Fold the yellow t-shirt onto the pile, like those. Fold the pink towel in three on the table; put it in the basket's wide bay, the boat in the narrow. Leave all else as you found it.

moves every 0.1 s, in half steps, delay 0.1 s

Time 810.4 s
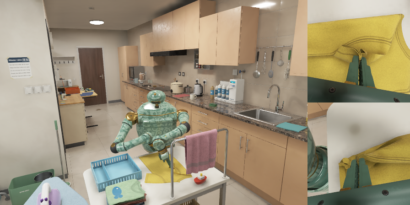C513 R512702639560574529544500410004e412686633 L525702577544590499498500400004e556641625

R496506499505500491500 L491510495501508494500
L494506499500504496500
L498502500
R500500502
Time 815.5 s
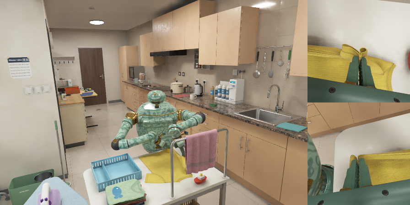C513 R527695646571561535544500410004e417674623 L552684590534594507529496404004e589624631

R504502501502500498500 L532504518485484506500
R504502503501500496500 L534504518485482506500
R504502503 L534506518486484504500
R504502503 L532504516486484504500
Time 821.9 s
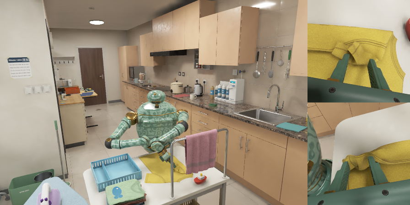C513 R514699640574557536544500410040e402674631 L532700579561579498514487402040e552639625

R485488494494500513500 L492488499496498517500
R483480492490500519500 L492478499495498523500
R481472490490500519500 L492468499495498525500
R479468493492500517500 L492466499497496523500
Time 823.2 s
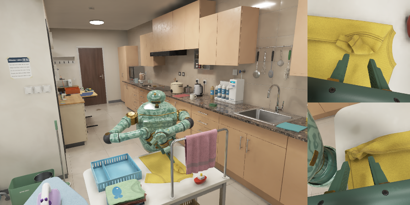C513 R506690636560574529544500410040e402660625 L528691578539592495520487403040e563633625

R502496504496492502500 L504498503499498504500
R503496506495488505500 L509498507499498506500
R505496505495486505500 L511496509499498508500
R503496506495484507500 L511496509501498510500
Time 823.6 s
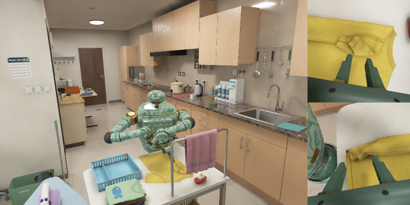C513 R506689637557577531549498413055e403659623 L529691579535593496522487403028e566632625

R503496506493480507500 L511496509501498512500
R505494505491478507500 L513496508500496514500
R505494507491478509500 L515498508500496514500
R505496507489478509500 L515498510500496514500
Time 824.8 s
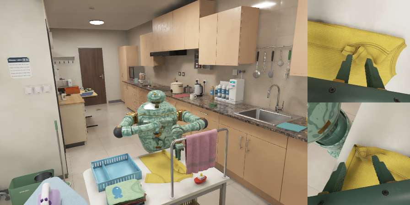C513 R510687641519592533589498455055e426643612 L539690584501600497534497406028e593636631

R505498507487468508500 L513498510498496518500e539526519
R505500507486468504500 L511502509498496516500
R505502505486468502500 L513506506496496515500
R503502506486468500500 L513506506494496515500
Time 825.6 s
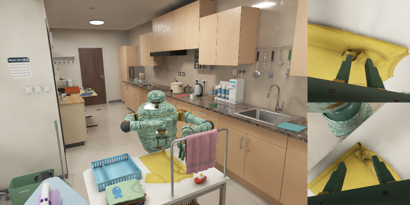C513 R512688643502598518600497501055e441631611 L545692587479597491540500408028e608646640

R502508504488472498500 L509514505493498511500
R502508504490474499500 L509516505495496511500
R502508504490476499500 L507516505495496511500
R502506504492480499500 L507514505495498511500
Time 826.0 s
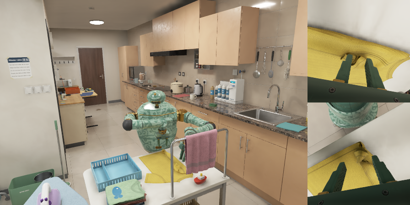C513 R513690644501599510598497522055e445628612 L546696588471595486542500409028e613651645

R500502504494486501500 L506514503497498508500
R500500502 L502512504497498506500
hold
L500500502
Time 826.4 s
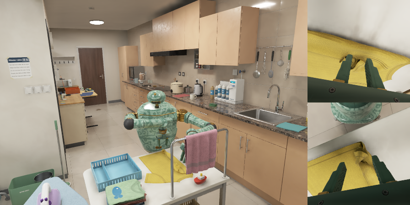C513 R513691645500600506595498530055e447626612 L547699589466593483543500410028e616654649

hold
hold
R500506502502500500500 L498502500
R500512502504498501500 L498506500500500502500
R500518502506498503500 L498510500
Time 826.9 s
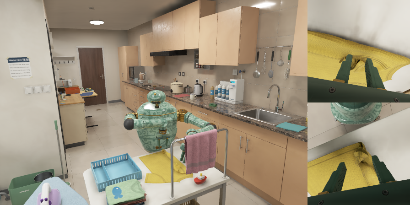C513 R513692645500600507595498530055e447627612 L547699589466593483543500410028e616655649

R500520502507498505500 L498512498498500502500
R499522504509496507500 L496514499498500502500
R499524504509496507500 L496514499499498504500
R499524504509498505500 L498512498
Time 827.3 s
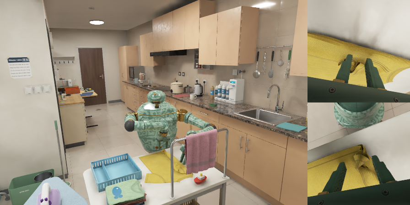C513 R513697645495599513595500532055e449630612 L547702589464592483544500410028e616657650

R500522502506498503500 L498512498498500502500
R500518502506496503500 L496510500498500502500
R500514502504498503500 L498506500
R500508502 L500502500
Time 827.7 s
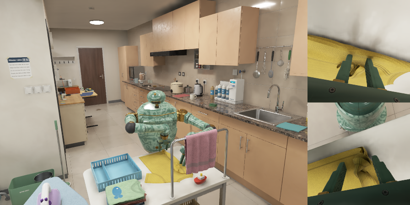C513 R513701645492598518594501534055e450634611 L546704588462591482544500410028e616659650

hold
hold
hold
R500498502500500500485
hold
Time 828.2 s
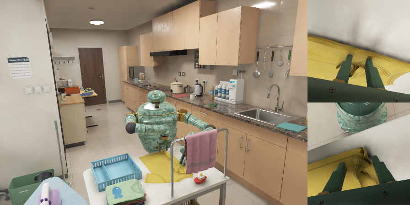C513 R513702645491598519594502534055e451634611 L546705588462591482544500410028e616659650

hold
hold
R498500500500500500486
hold
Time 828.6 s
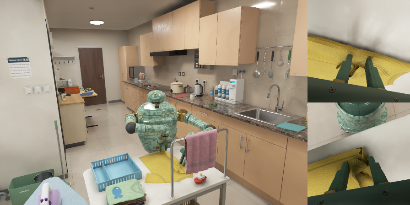C513 R513702646491598519594502534027e451634611 L546705588462591482544500410028e616659650

hold
hold
R500498502500500500490
R500498502500500500490
R500498500500500500497
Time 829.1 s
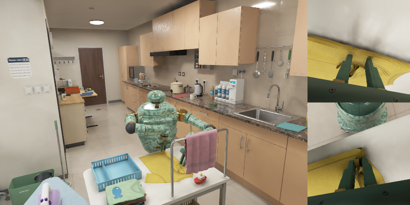C513 R513702645491598519594502534016e450634611 L546705588462591482544500410028e616659650

R500500500
hold
hold
R500498502500500500493
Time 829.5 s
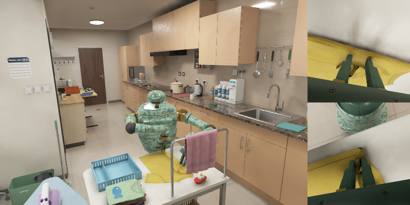C513 R513702645491598519594502534013e450634611 L546705588462591482544500410028e616659650

R500498502500500500493
hold
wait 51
Re502482502
Re513448508
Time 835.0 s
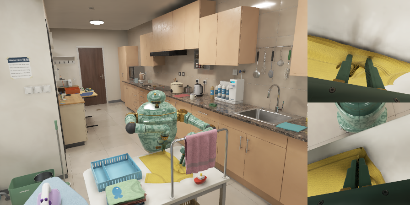C513 R513702646491598519594502534004e451634611 L546705588462591482544500410028e616659650

Re520420516
R498498500500500500500e525414523
Re528416529
Re535418538
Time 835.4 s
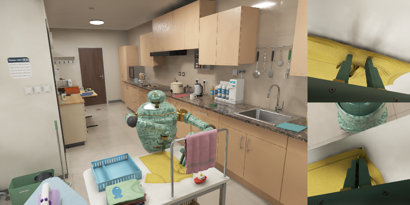C513 R513702646491598519594502535004e454620614 L546705588462591482544500410028e616659650

Re537420542 Le500500498
Re552406558
Re548422559
Re543440555
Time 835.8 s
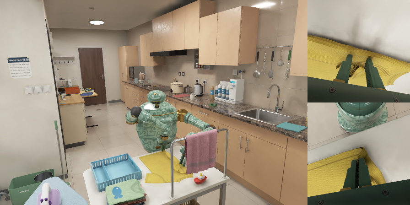C513 R513702646491598519594502535004e462603623 L546705588462591482544500410028e616659650

R498498498e541452553
R500492502e525468537
R503486506e508482519
R505482507
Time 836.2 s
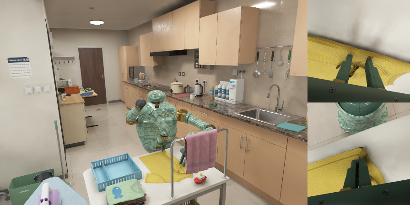C513 R513701646491598519594502535004e470593633 L546705588462591482544500410028e616659650

R505478509
R509478511500500502500
R512480513
R514486514498500502500
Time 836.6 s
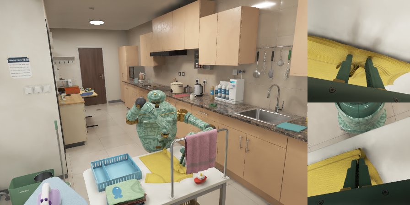C513 R514697647491598519594502535004e470590635 L546705588462591482544500410028e616659650

R516492516497500504500
R518498518497500508500
R520500516495500511500
R522498515495500511500
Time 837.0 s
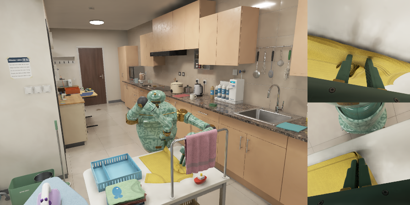C513 R518695651487598517594506535004e474590638 L546705588462591482544500410028e616659650

R522498515495500511500
R518500514495500509500
R514500512
R507500507498500502500
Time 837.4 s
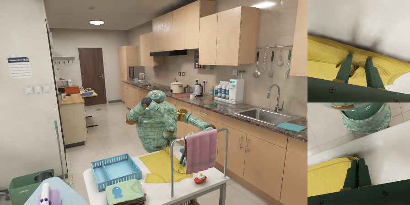C513 R523695654480597514593515534004e482591643 L546705588462591482544500410028e616659650

hold
hold
R500498500
hold
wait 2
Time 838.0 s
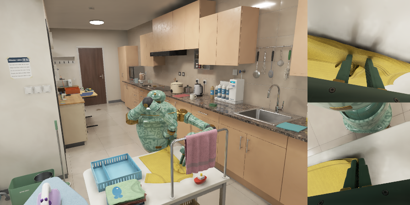C513 R524695654479597513593516534004e483591644 L546705588462591482544500410028e616659650

R496500499505500495500
R492500497511500491500e467510462
R487502496516500486500e449518444 L498500500
R485502494522500481500
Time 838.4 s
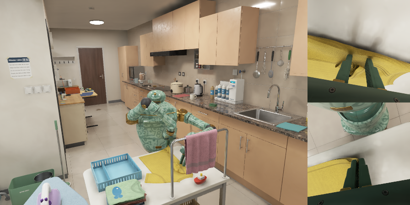C513 R522695654483597518593509535004e480592640 L546705588462591482544500410028e616659650

R483502492526498479500
R483504492525500477500
R481506492523500473500
R479508491520500469500
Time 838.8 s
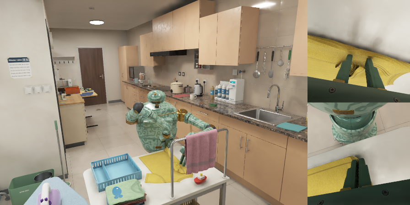C513 R519696652499594535593487535004e465598627 L546705588462591482544500410028e616659650

R477510491518500466500
R477512493516502466500
R479514495514502466500
R481514494510502467500
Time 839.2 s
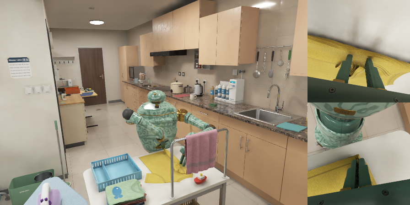C513 R514699649522586546586460531004e445608617 L546705588462591482544500410028e616659650

R481512494508504471500
R483512494509504473500
R485510496509504475500e425566497
R487508496507504477500e430568503
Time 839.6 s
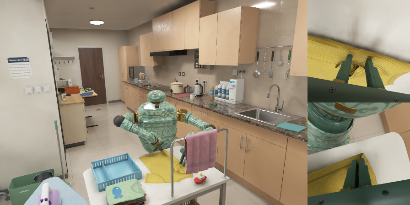C513 R510702648542575551576440526004e428621614 L546705588462591482544500410028e616659650

R490508497504502481500e444560507
R494508499502502488500e461546507
R496504500503502494500e478526505
hold
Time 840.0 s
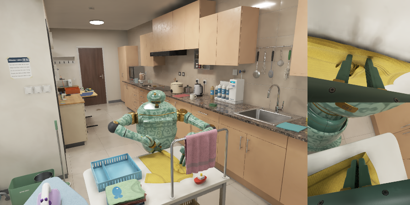C513 R508704647551568552569431523004e416633615 L546705588462591482544500410028e616659650

R500498500
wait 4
R500498502
hold
R500498502500500498500
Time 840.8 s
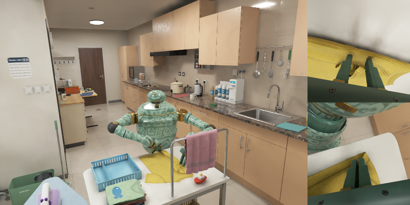C513 R508703647551568552569431522004e415634616 L546705588462591482544500410028e616659650

hold
hold
L494500499
L485502496
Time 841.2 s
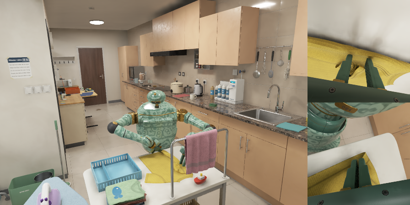C513 R508703647552567552568430522004e414634616 L546705588462591482544500410028e616659650

L481504492498500502500
L479504491
L479502491500500500500
L479500491
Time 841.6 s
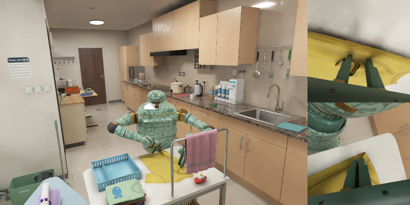C513 R508703647552567552568430522004e414634616 L542706586461590481544500410028e614660648

R500498500 L477498491500500498500
L477498491
L476498489502500498500
L476500489501500496500
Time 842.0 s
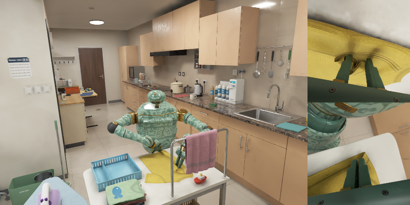C513 R508703647552567552568430522004e414634616 L537706584463591482544500410028e610660645

L474498489
L477498491500500498500
L481500490502500498500
L481500492
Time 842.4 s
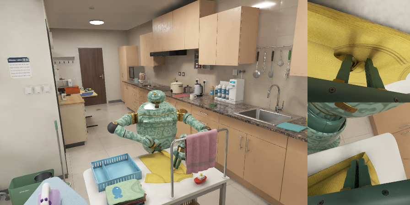C513 R508703647552567552568430522004e414634616 L532706582465592483544500410028e604659641

L481498492500500498500
L485498494500500498500
L491498495
hold
